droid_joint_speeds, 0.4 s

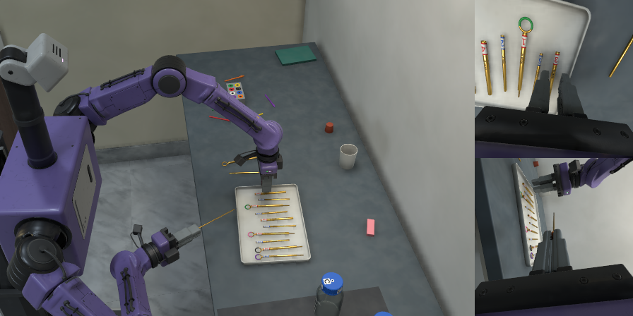R joints 61 37 64 129 -76 84 -8, 390 34 100, 82 57 0, 1 0 100, 2. L joints 119 6 5 72 5 -56 23, 604 260 45, 0 0 -100, -8 100 0, 17. Torso joints 724. Camera 491 -1011 1364, 1 73 -69, 100 -2 0

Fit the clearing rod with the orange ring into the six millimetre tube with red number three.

[0.00, 0.00, 0.00, 0.00, 0.00, 0.00, 0.00, 1.00, -0.15, -0.01, 0.01, -0.14, 0.00, 0.01, -0.01, 0.82, 0.000]
